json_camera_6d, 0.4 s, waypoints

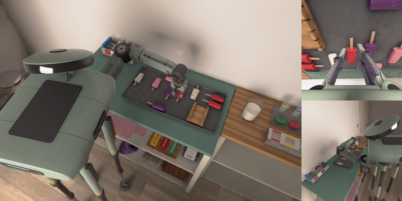R 179 -45 1356, 9 44 89, -87 -40 29, 28. Base. Camera 1124, 2 -61 -79
{"arm": {"position": [0.179, -0.045, 1.356], "rotation": [-0.481, 0.805, -0.347, -0.871, -0.397, 0.289], "gripper": 0.028}, "base": [0.000, 0.000, 0.000]}

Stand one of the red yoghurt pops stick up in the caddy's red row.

{"arm": {"position": [0.179, -0.040, 1.363], "rotation": [-0.478, 0.806, -0.349, -0.873, -0.394, 0.288], "gripper": 0.028}, "base": [0.000, 0.000, 0.000]}
